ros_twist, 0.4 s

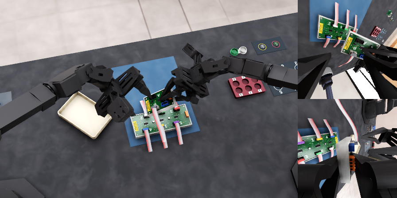R 312 6 153, -6 76 -65, -3 65 76, 16. L 287 77 167, -11 -65 -75, 40 -72 57, 66. Camera -100 137 959, 45 -9 -89, -12 -99 4

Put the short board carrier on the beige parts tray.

right_twist: {linear: {x: 0.000, y: 0.000, z: 0.000}, angular: {x: 0.00, y: 0.00, z: 0.00}}
right_gripper: {position: 0.011}
left_twist: {linear: {x: 0.020, y: 0.041, z: -0.019}, angular: {x: -0.51, y: 1.13, z: 0.87}}
left_gripper: {position: 0.066}
